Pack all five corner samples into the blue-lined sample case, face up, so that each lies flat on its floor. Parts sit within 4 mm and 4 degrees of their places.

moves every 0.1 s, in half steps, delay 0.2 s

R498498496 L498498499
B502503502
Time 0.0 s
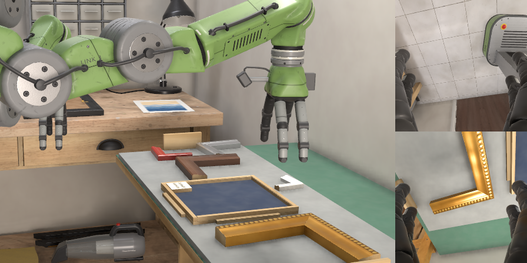C513 R541571539500600500489500599126t518426647i518574647m482574647r482426647e475525502 L414594635500600500511500401126t518574647i518426647m482426647r482574647e399559564

B506511506
L498500499 B513522511
B519533517
L502506511 B524543522
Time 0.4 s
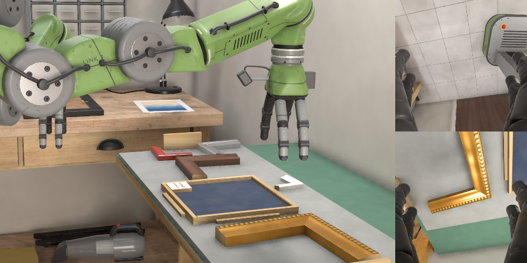C513 R541571542500600500488500599126t518426647i518574647m482574647r482426647e476524504 L413593637500600501512501401126t518574647i518426647m482426647r482574647e399558567

B528550526
B531555529
B532557530
B531557530
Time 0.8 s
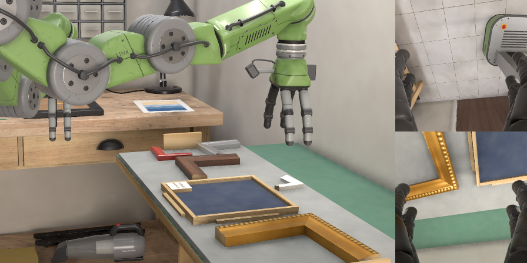C513 R548571574500600500481500598126t518426647i518574647m482574647r482426647e484524528 L414594660500600500519500402126t518574647i518426647m482426647r482574647e403559586

B529554528
B527548525
R495496493 B524541522
B518532517
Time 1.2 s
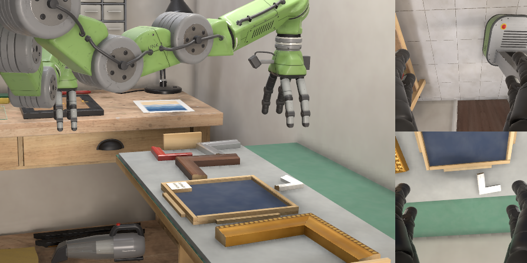C513 R551572614500600500473500596126t518426647i518574647m482574647r482426647e491524562 L410594687500600500527500404126t518574647i518426647m482426647r482574647e407558612

B512522511
B506510505
hold
hold
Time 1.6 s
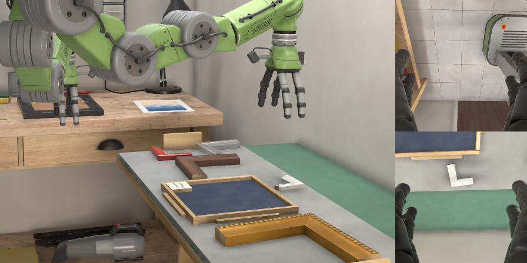C513 R552572633500600499469501595126t518426647i518574647m482574647r482426647e495525582 L408594701500600500531500405126t518574647i518426647m482426647r482574647e408558628

hold
hold
hold
hold
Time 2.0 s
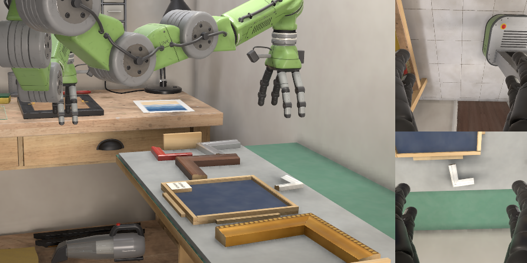C513 R552571632500600500468500595126t518426647i518574647m482574647r482426647e495525583 L408593700500600500532500405126t518574647i518426647m482426647r482574647e408558628

hold
hold
hold
hold
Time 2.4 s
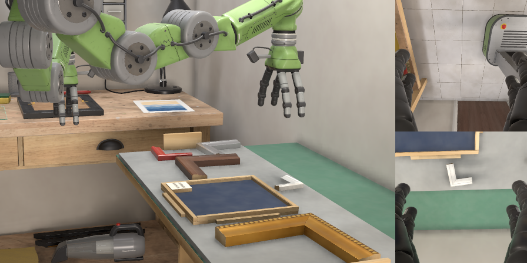C513 R552571634500600500468500595126t518426647i518574647m482574647r482426647e495524583 L408594701500600500532500405126t518574647i518426647m482426647r482574647e408559629

R501522493500496500500t500504500i500496500m500496500r500504500 L519502524500518500500t500495500i500505500m500505500r500495500
R504548490500492500500t500510500i500490500m500490500r500510500 L539504551500538500500t500490500i500510500m500510500r500490500
R508576483500490500500t500512500i500488500m500488500r500512500 L564506569500558500500t500488500i500512500m500512500r500488500
R511592477500488500500t500510500i500489500m500489500r500511500 L582508570501574499500t500490500i500511500m500511500r500489500
